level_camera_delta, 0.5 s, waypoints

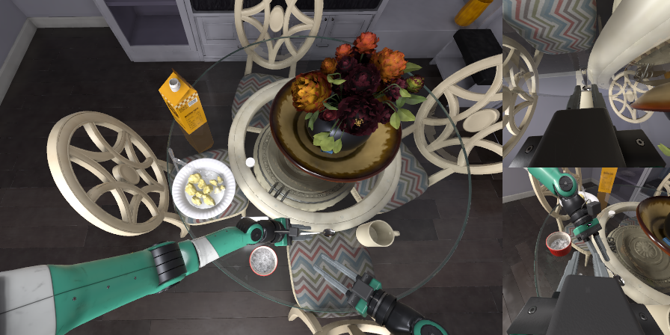R 194 652 -28, -61 58 54, 66 0 75, 26. L 191 772 62, 81 59 2, -3 0 100, 20. Base. Head 42 69. Camera 801, 0 93 36, 100 0 0

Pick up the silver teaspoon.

R500500500 L500518500500500500500 B500500500
